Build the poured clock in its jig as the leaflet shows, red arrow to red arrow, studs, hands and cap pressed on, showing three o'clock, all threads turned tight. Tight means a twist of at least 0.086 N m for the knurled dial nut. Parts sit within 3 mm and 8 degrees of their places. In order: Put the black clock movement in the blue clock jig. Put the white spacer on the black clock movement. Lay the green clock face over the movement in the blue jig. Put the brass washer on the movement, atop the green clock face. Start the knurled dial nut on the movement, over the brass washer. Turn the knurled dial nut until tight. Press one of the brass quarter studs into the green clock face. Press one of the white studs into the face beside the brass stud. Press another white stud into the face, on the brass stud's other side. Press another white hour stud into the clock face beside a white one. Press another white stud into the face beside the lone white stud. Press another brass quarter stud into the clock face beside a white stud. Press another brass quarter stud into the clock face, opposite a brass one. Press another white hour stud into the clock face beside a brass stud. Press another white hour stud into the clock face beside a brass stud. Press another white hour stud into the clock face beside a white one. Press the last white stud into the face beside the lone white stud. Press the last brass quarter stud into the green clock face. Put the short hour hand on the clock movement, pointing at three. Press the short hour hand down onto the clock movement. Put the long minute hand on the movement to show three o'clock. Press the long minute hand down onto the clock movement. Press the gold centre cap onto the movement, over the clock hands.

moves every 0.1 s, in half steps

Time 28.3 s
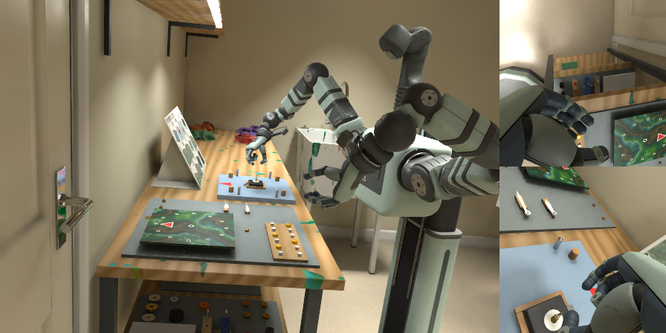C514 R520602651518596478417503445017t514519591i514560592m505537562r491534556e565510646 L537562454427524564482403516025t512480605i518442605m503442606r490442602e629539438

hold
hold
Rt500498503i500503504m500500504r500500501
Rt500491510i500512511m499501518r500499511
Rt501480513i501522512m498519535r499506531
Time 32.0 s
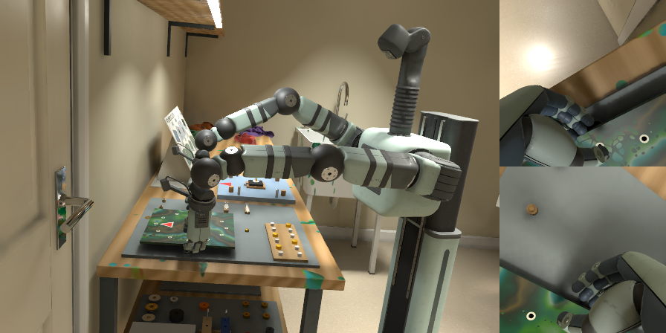C514 R466614559478564427519577562024t513521604i518558605m503558605r489558602e536532599 L473614495470564571475423559025t512480605i518442605m504443605r490442602e554558496

hold
Lm500498501
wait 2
R504498501 Lr500498500
Lm499497501
R503498500 Lr500498501
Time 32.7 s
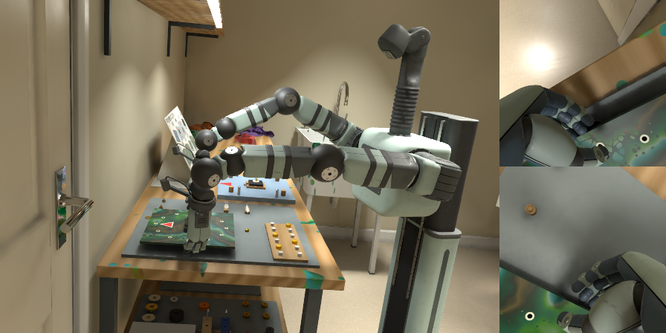C514 R466614559478564427519577562024t513521604i518558605m503558605r489558602e536532599 L473614495470564571475423559025t512480605i518442605m503443605r490441602e554558496

hold
hold
R503498500
R503504500 L504506501
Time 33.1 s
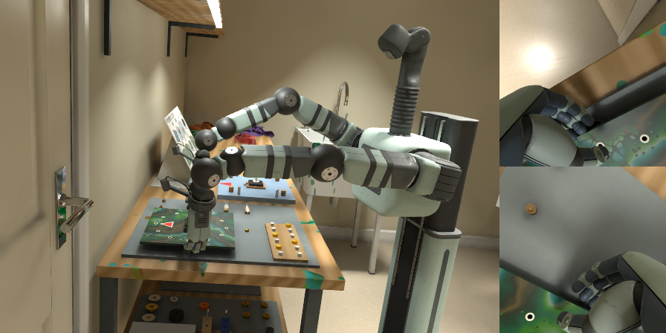C514 R466614559478564427519577562024t513521604i518558605m503558605r489558602e536532599 L473614495470564571475423559025t512480605i518442605m503442605r490441602e554558496

R503514497500502500500 L504516498
R500522492 L506524500r499500500
R501520484 L505524507m501500500
R503514479 L504520517m501501500r499495501e498522511
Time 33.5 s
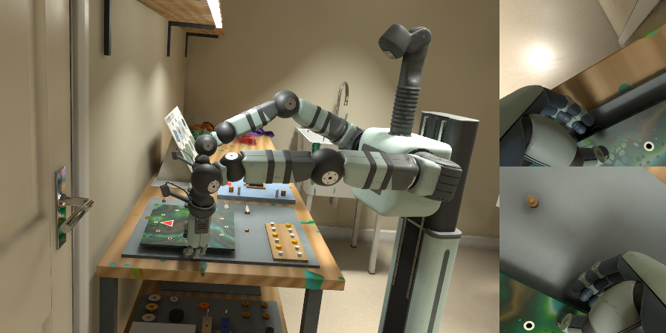C514 R466618557478564427519577561026t512520604i518558605m503558605r489558602e535534597 L473617494470564570475423559026t512480605i518442605m503440606r489448600e554560496

R503508476 L503516530500502500500
R502504480t500501500i500497500m500496500r500496500 L502512537t500496500i500503500m500505499r500497504
R501500484i500496500m500495500r500495500 L500500527t500494500i500505500m500505500
R504496490i500495500m500494500r500495500 L505498515i500505500m500505500r501505500
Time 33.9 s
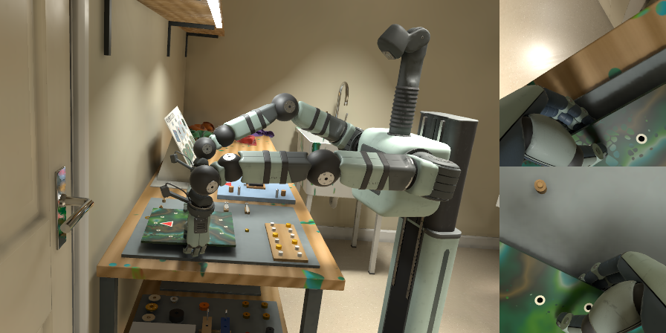C514 R466619552478564427519576561022t512520604i517555605m503554606r489555602e535536595 L472619500471565571475424560017t512476605i518445605m504446605r489445603e553561499

Ri500495500m500494500r500501500 Lt500495500i500505500m500505500r500506500
R504496498i500495500m500494500r500502500 L507496501t500500499i500505500m500505500r500506500
Rt500502500i500499500m500499500r500499500 Lt500501500i500505500m500504500r500505500
Rt501511497i500495498m500499498 Lt501493498i500503499m500501499r500502499
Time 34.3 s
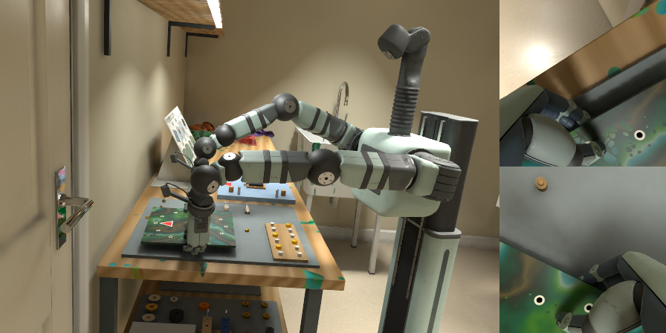C514 R466619552478564427519576561017t513521604i518552606m503549605r489555602e535536595 L473619500470564571475424559011t513474604i518451606m504452605r489450603e553561499

Rt502521494i500490496m500497497r500497499 Lt501489497i500504498m500501499r500503499
Rt503525490i499486494m501494496r500496499 Lt501488497i500504498m500501499
Rt502519492m501495498 Li500505498m500502499
Rt502519492i499487495m500494498 Lt501490497i499506498m500503499r501504498
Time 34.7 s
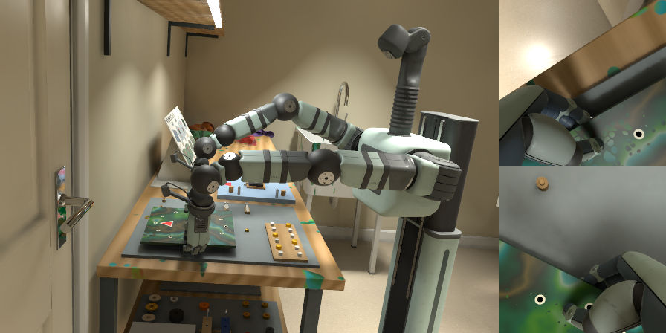C514 R466619552478564426519577561005t513530602i517548603m504547603r489551601e535536595 L472619501470564571475423559007t513470604i518451605m504451605r489450603e553561499

Ri500488496m500494498r501498500 Lt501489497r501505498
Rm500494498 Lt501488496i499507498m500504499
Rt503519492 Lt501487495m500504498r500504499
Lt501486495i500508497
L511498499t501485495i500509497
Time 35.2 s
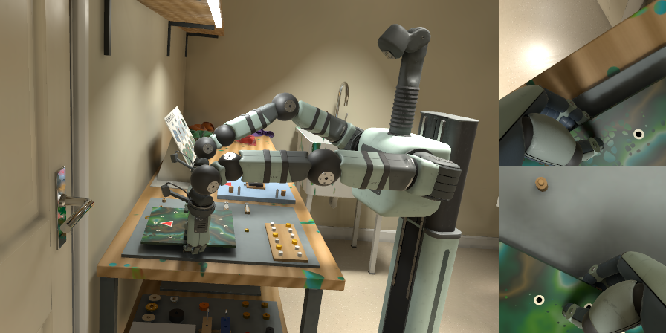C514 R466619552477564426519577561004t513530602i518548604m503546604r490550602e535536595 L472619501470564571476423559006t513470604i517451605m503452605r489450603e553561499

Lt501484494r501505498
L510498498
Rt502520491r500498499 Lt502482493i499510496m500505498
L508498500t502481492
R503498500501502501500 Lt502480491i499511495m501505497
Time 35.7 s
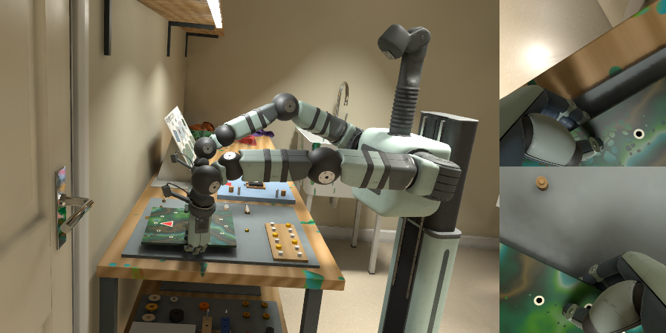C514 R466619552478564426519577561004t513530602i518547604m503546604r490550601e535536595 L473619500470564571476423559005t513470604i517452605m503452605r490451602e553560499

R503488500502502510500 L507490498499498507500
R504474501502500518500 L508480497498498517500t502478491i500512495m501506497r500506498
R506466503502500521500 L511472497497500521500
R506464503501500523500t502520492i498486495m500493497e522464488 L513468498497500521500t502477490i500515494m500506497r500503499
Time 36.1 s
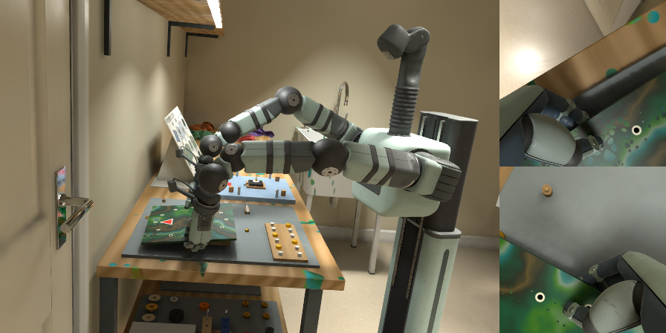C514 R466615551470560426511579560002t514532602i518548604m503545604r490549601e538530595 L473616501463560571484421559004t514468604i517451605m504453604r490454601e555552492

R504460504501500517500 L510462498497500516500
R503454503 L507456498498500509500
R502454504503500503500 L504454501
R502454504i502485494 L504454501
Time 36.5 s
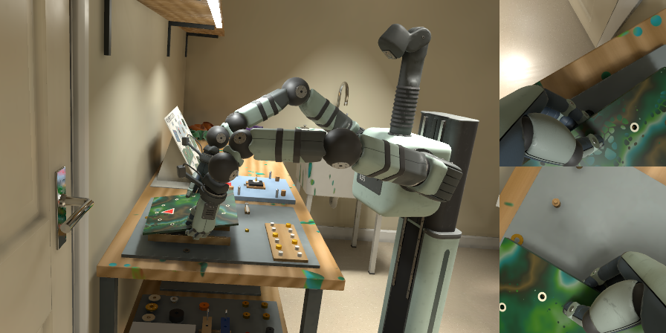C514 R466606552466558426504580560001t514532603i515548604m503544604r490548601e543523594 L473607500458557570490420559003t515468604i517450605m504454604r490456601e559545485

R503468503 L504468501t499479490m500504498
R503486503
L504498498t498480491i500515494
Lt498481491m500503498
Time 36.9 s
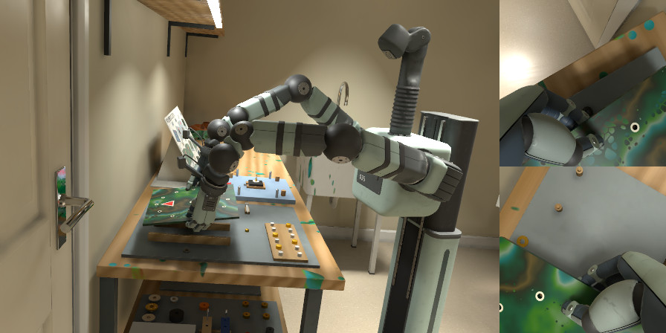C514 R466602552465558426504580560001t516531603i519548605m503543603r490548601e544521595 L473603501458558570490420559003t515468604i517450605m504454604r490456601e559543486

Rt498519491i498486494m501496498
B499494500
B496481499
Lt498480490i499516493m500504498r500501500 B492467499
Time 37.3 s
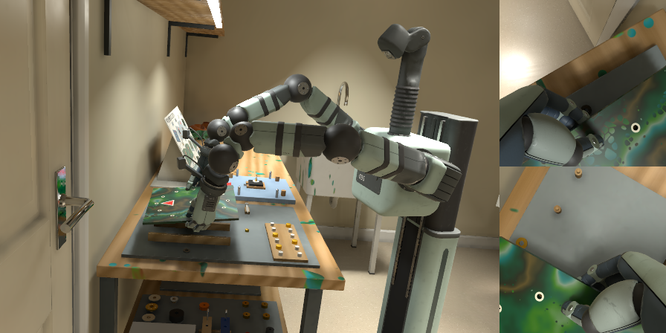C514 R466602554465558426504579561002t515531603i519547605m504544604r490548601e544521599 L473603503458557571490420559004t515468604i518450605m504453604r490455601e559543489

B489455498
Lt498479490 B487448497
Li500517493m500505498r500502499 B486446497
Lt498478490 B487449497
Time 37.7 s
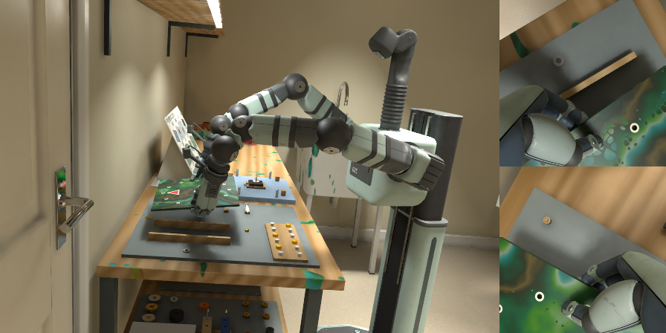C514 R466601580465557426505580560001t515531603i520548605m504544604r490548601e544521622 L473603529459558571491420560003t513468603i515450605m503453604r490456601e558543512

B490457498
Li503518493 B493469499
B496483499
Lt499479490m501504498
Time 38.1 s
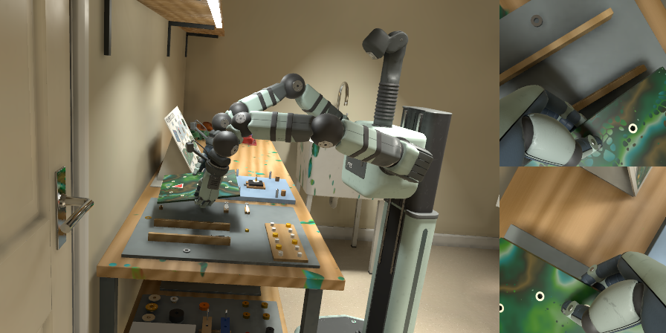C514 R466602596465557426505580560001t515531603i520548605m504543604r490548601e545521636 L473603544459558571491420560003t512468603i513450605m503454604r489456601e558543527

Lt499480490i504516493
Lt498481491i504515494m501503498
hold
Li498511495
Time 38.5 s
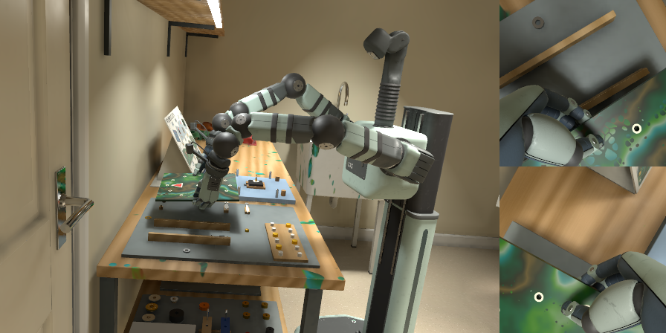C514 R466602594465558426505580560002t515531603i520548605m504544604r490548601e545521636 L473603542459557571491420559004t515468603i519451605m504453604r489456601e558543527

Rt497520491m500495497 Lt495481491i498512495
Lt495480491i498515494r501502499
Lt496479490i499517493m500505498
hold
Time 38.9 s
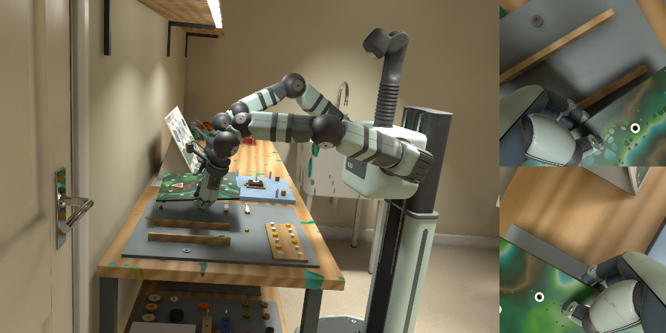C514 R466602594464557426505580560002t515531603i520547605m503544604r490548601e545521637 L473603543459557571491420559004t514468603i517450605m504453604r490456601e558543527

hold
R515498522500500500500 L517498520500500500500
R529498545499500501500 L530498544
R543496566502500504500 L543496563497500503500
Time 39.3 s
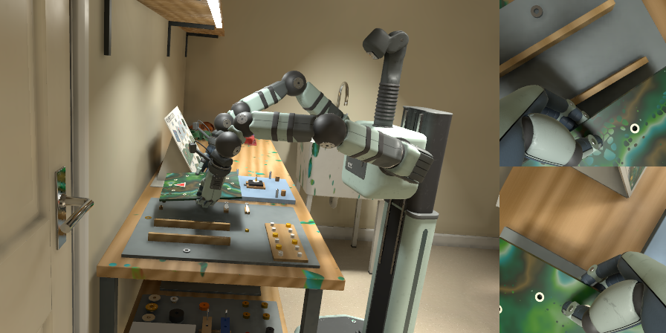C514 R468602597464557426505581559001t515531603i520547605m503544604r490548601e546518640 L474603546459557571491420559003t513468603i516450605m504453604r490456601e560541524

R551496578t497519492i497485494 L552496577
R552498585503500503500 L554496584497502503500
R552498588502500504500 L552498585497502503500
R552498588 L554498587497502503500
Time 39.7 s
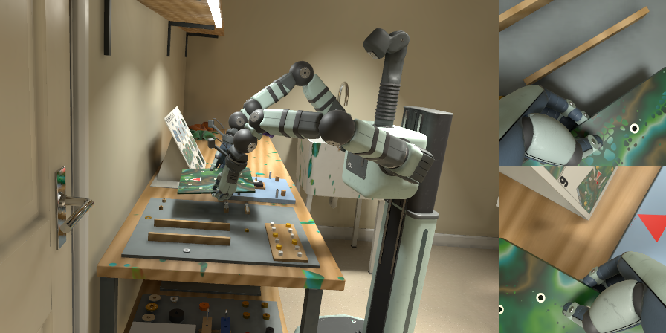C514 R480601617462555426503581559002t513531603i517547605m503544604r490548601e553509651 L486603566458556571493420559003t513468603i516450605m504454604r490456601e563539519

R554498587501500501500t498518492i500486494 L554498587497502503500
R555498588503500503500t498517493i500487494e533478541 L555498585
R555498588503500503500m501496498e534480539 L555498585497502503500t495480490m500504498r500503499
R554498587503500503500 L554498584
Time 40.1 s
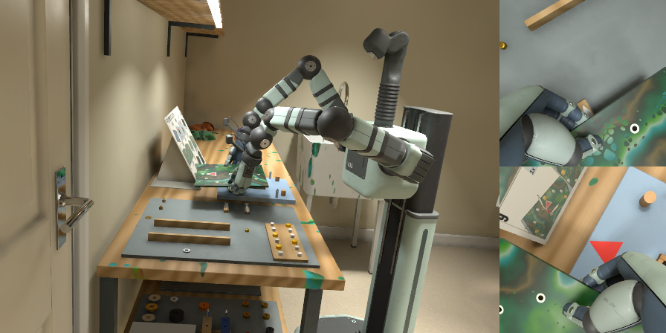C514 R492601636461554426501581559002t513531603i517547604m503544604r490548601e562503662 L498603585457556571496420560003t513468603i516450605m504454604r490456601e562537523

R554498587502500504500 L554498584497500503500
R554498587t498518492i500486494 L554498584497500503500
R554498587501502501500t498519491m500495497 L554496584499502504500
R555498585503502503500e535492529 L554496584
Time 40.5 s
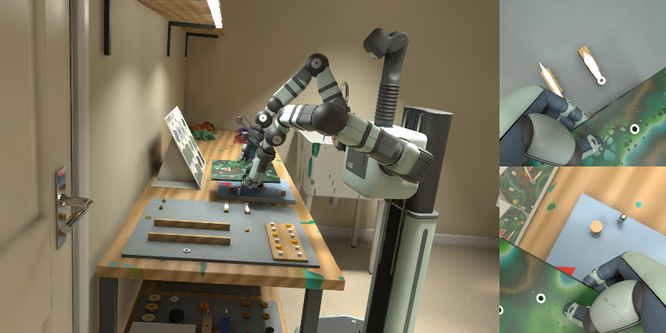C514 R503601655459553426500582558002t513531603i516547604m503544604r490548601e571501674 L509602604456554571498420560003t513468603i516450605m503454604r490456601e559535534

R554498584503500503500t499520491i500485494e521490503 L555498582497502503500
R549498577503500503500m501494497e509492490 L550500575
R544500570503500503500e500498492 L546502569
R534508552i502485493e487504494 L534506552499500501500r501504498
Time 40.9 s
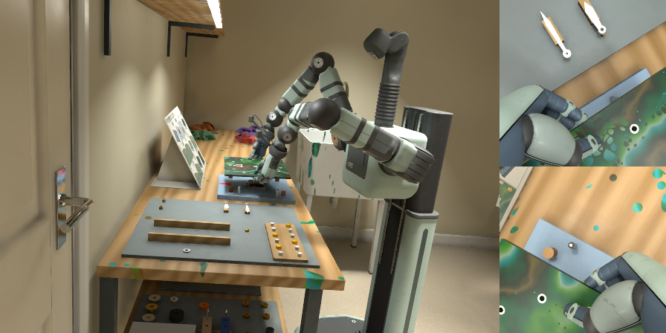C514 R513601673457552426498581558002t512531603i514547605m504544604r490548601e575499675 L519603621455554571499420560003t513468603i516450605m503454604r490456601e558534548

R524514533501500501500e477508495 L523512531
R512508514e483508495 L512510514499502501500
hold
R503498500506500500500t497519491i498486494m500495497
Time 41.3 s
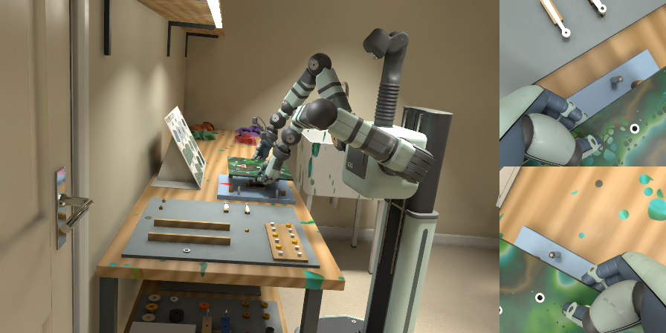C514 R516603677457551425498582557002t514531603i519547604m504544604r490548601e572500674 L522605626455554571500420560003t513468603i516450605m503453604r490456601e558535552

hold
R503498500
R501500499 L503500497
R501508496500502500500 L498504493496502499500
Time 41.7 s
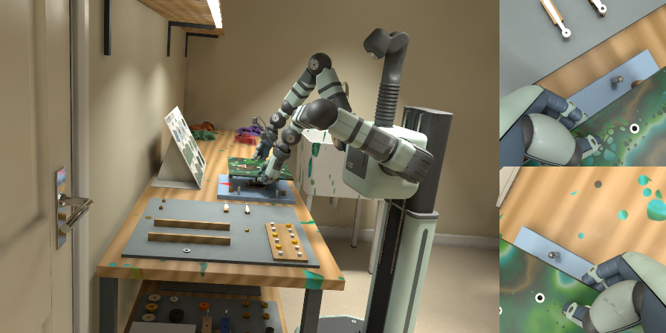C514 R516604677457552426498581558002t514531603i519547605m504544604r490548601e572500674 L522605626455554571500420560003t513468603i516450605m503453604r490456601e558535552

R501516493499504499500t498520491e474514498 L492510490493504499500
R498520493499504499500e466516496 L491512489493504499500t494480491
R498520493500502500500e469518496 L494512492494504500500
R501520496e475516501 L498514493496502499500
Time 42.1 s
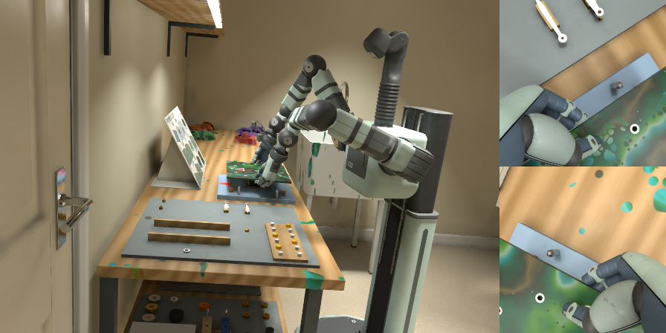C514 R515608676456550426500583556002t514531603i519547605m504544604r490548601e567503674 L519608625457556571501422563003t513468603i516450605m503453604r490456601e558536553

R503516497e482514505 L503514497
R503514500503500500500e485512505 L503514497
R503514500e486512504 L503514497t494482491i501516493m500503498
Re490508499 L503508497
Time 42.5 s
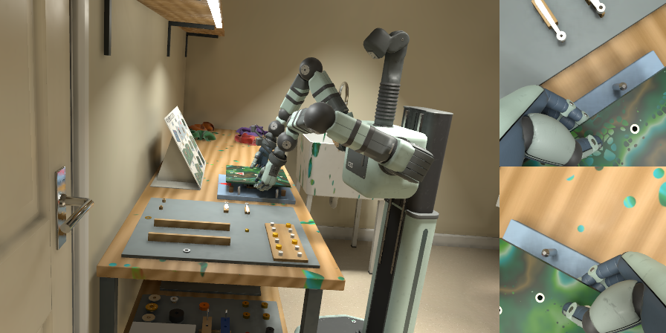C514 R516612676455549425500583555002t514531603i519547605m504544604r490548601e564505676 L519611624457557571501422563004t513468603i517450605m503453604r490456601e557538553

Lt493482492i500514494m500503499
Lt494481491i498513495r500505497
hold
L504498498496502502500
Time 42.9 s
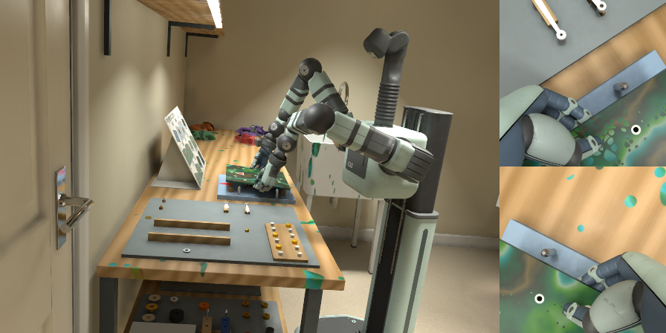C514 R516612676456549425500583555002t513531603i519547605m504544604r490548601e564506676 L519612624457557571501422563004t512468603i520450605m503453605r489455601e557539553

hold
R501502499506500497500 L503502497497500497500
R501506499505500491500 L503506497498500490500
R500510500504500490500 L503510497498500490500
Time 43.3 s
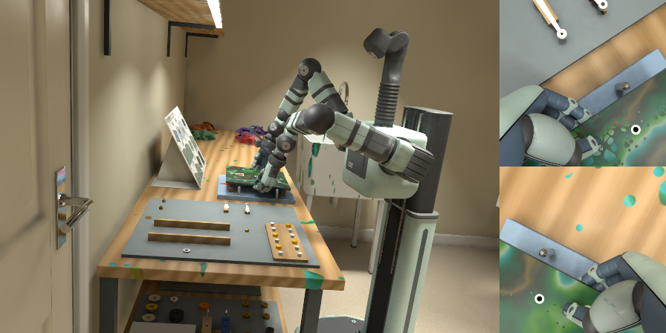C514 R516613676457551426503583556002t513531603i519547605m504544604r490548601e563506675 L520613624459558570498423563004t512468603i520450605m503453605r489455601e556539553

R500510500 L501512499498500496500
R503510500504498498500 L503512497
R503510500 L504510498t494482492m501504498r501506497
R503508500 L504506498
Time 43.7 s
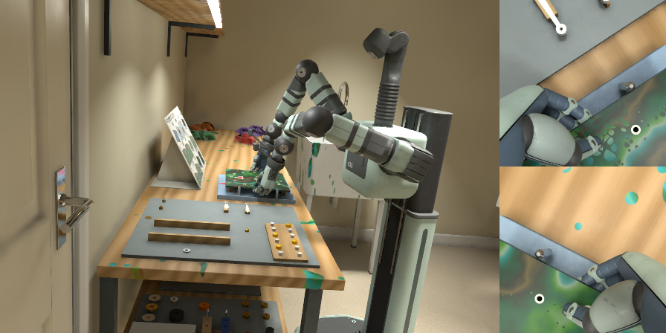C514 R515616676459553426505583556002t513531603i519547605m504544604r490548601e561508676 L519616624460559570497422563004t512468603i520450605m503453605r489455601e556541553

hold
L503500497
hold
hold
R501498499501500499500t499510496i499492497m500497498 L501500499500500497500t497490496i499507497m500502499r501503498
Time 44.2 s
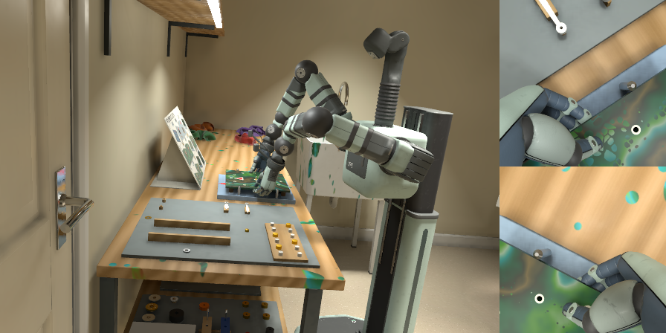C514 R515617676459553426505583556002t513531603i519547605m504544604r490548601e560508676 L520616624460559571497422563004t512469604i520450605m504453604r489456601e556541553

R501498499501500496500t500501500i500499500m500499500 L501500499500500494500t500499500i500500501m500499500r500499500
R501498499503500494500t500499500i500501500m500501500r500501500 L503498497497502494500t500501500i500499500
R503498500 L503498497498502496500i500499500m500499500
R502498504503500497500t500500499i500500499m500501500r500502500 L503500494t499500500m500499500r500499500
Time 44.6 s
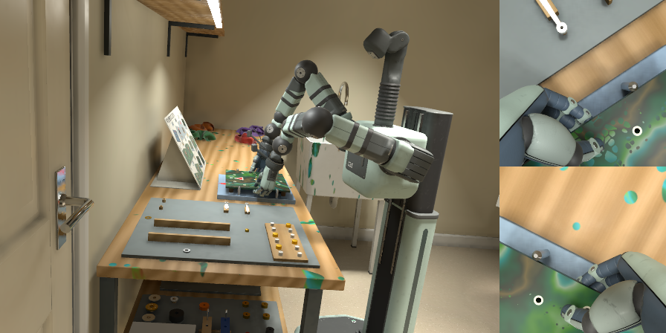C514 R515617676460554426508583556006t513528603i519549605m504546604r490549601e560508675 L520616624463560571494422563008t513471604i520449606m504452605r489454601e556541553

R502498510501500499500t500499500i500501500m500502500r500502500 L502500489t499500500i500499500m500498500
R502498515t500499500i500503500m500503500r500503500 L502498483t500502500i500497500m500497500r500497500
R502496521t500499500r500502500 L502496477t500501499
R502490531i500501500 L504490466t500501499i500499500
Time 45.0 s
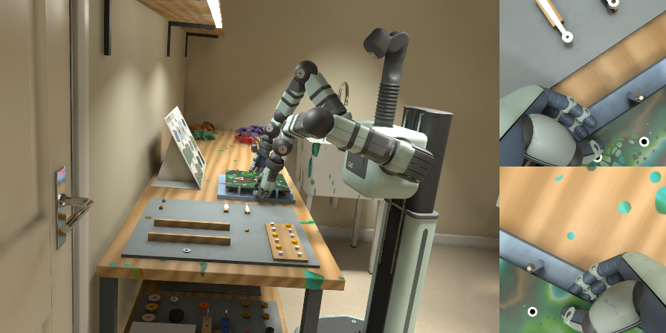C514 R515616680461554426508582556010t513527603i519552605m504548604r490551600e560509677 L520616620463560571494422563013t512473604i520446605m504449605r489451601e556541550

R500478538 L504480457m500498500r500498500
R500454530m500502500r500500501 L504456466t500501501i499500500r500495500
R502432515501496501500i500501500m500504500r500501501 L505434477t500503501i499498500m500496501r500494501
R503432503510480507500t499499501i499502500 L507420471500498500500t500506501i499496500m500494501r500492501e518464471
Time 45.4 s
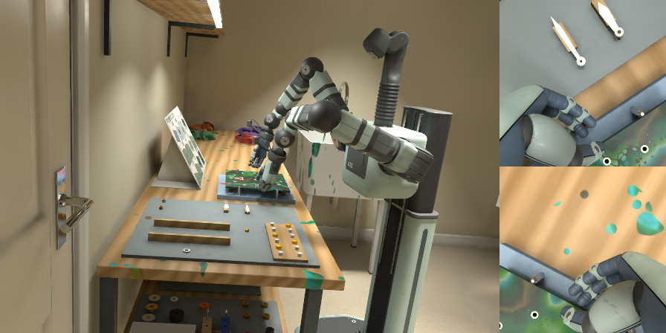C514 R515606686462555426505582558012t513527603i519552605m504551604r490552601e566505677 L520605613463560571494422563017t512475604i519445606m504446605r489446602e558535542

R504442496518464513500r499501501e505480450 L508416456503496500500i499496500
R502458489522452517500r499501501e487490443 L509434430507492501500
R501474484526446519500t500499501m500501501 L511458410511490502500r501499500
R501482484528444520500i500500501r500501500 L515468400511490502500
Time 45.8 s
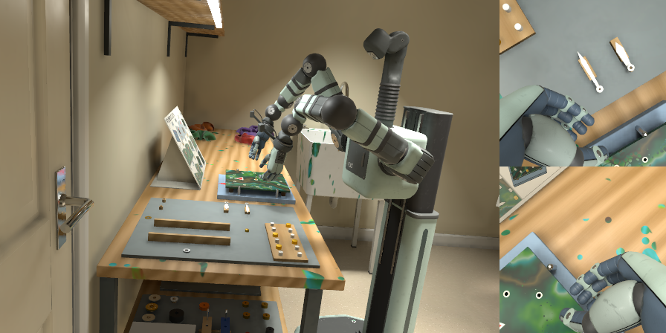C514 R515598684483565426472569567015t513525604i518553605m504553605r489553602e566501666 L522592597458555572491419557025t512479605i518442606m504442606r489442602e564530526

R502484486528444520500 L516468399511490502500
R504486487527444521500 L516468401510490501500
R505488486527444521500 L516470401510490501500
R503490484528444520500 L515470400511488502500
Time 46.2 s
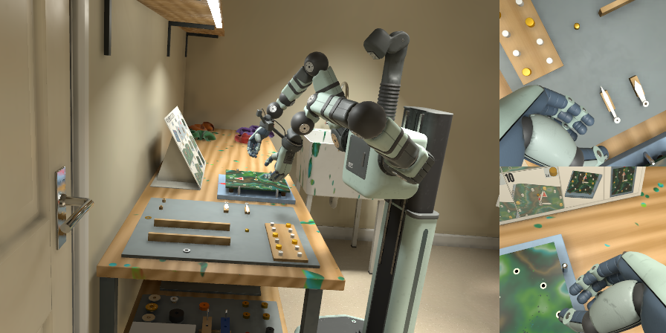C514 R516596681501578438435548559016t513525605i518553606m504554606r489554602e566500660 L525586575451549572488414550025t512479605i518442606m504442606r490442602e576531504

R502490483528444520500 L515470400511488502500e570522420
R505492483528444520500 L515470400510490501500e571526427
R506492484528444520500 L515470400510490501500e575524438
R506492484527444521500 L516468401511490502500e577528445
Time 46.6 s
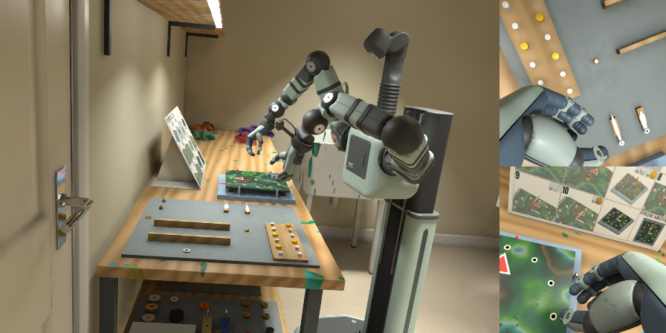C514 R517595679510589456411528536016t513525605i518553606m504554606r489554602e567499655 L528580556445543572485410542025t512479605i518442606m504442606r490442602e593536488

R506492484525444520500 L516470401511488502500e579522455
R506494484528444520500 L516470401510488501500e576514467
R506494484528444520500 L516468401510490501500e572512474
R506494484528444520500 L516468401511490502500e564514480
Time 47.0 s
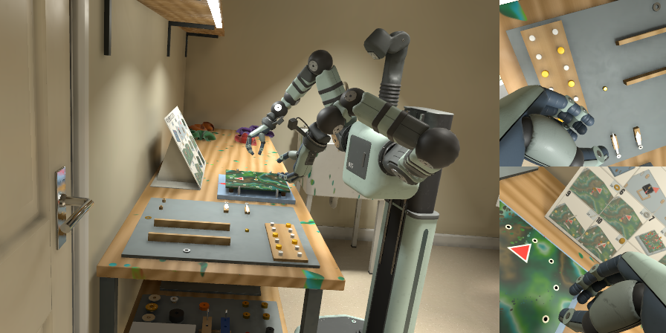C514 R518594676510597480400510499016t513525605i518553606m504554606r489554602e568498652 L531573534439536571483407533025t512479605i518442606m504442606r490442602e610540480

R506494484526446519500 L515470403511488502500e557508487
R506496487522452517500 L515470403510488501500e549500493
R505496491518462513500 L517468404510490501500e541496497
R506498497510478507500 L515470409510490501500e528498499
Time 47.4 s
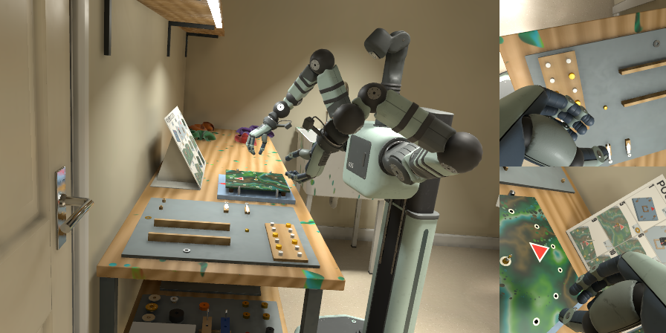C514 R519593673500600500407500463016t513525605i518553606m504554606r489554602e570498651 L534565509432528568482404522025t512479605i518442606m504442606r490442602e622541478

R503500500503494503500 L513472417509490502500e518496501
L511478437506492503500e511492502
L508484459504494501500
L505492480
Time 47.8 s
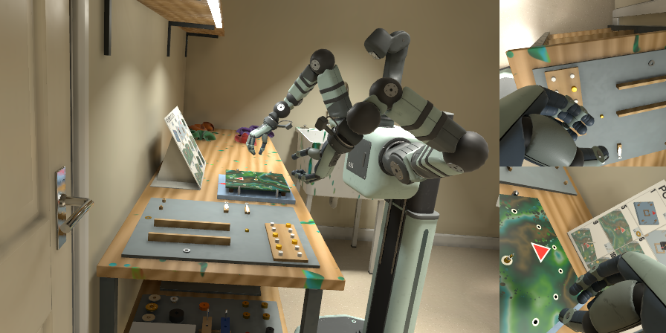C514 R519593673500600500407500462016t513525605i518553606m504554606r489554602e570498651 L536562497429524566482403516025t512479605i518442606m504442606r490442602e625540478

hold
hold
hold
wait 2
L499498504
